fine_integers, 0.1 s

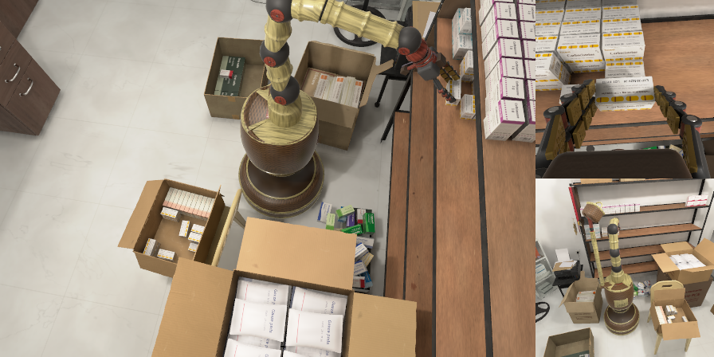R 639 -74 1197, 73 -2 -68, -3 -100 1, 80. Base. Camera 212 -1007 2323, -12 39 -91, 98 18 -5
63864,-7399,119654,28664,-337,12410,8031,0,0,0

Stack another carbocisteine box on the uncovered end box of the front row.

64133,-7452,119604,28661,-338,12414,7632,9,1,0
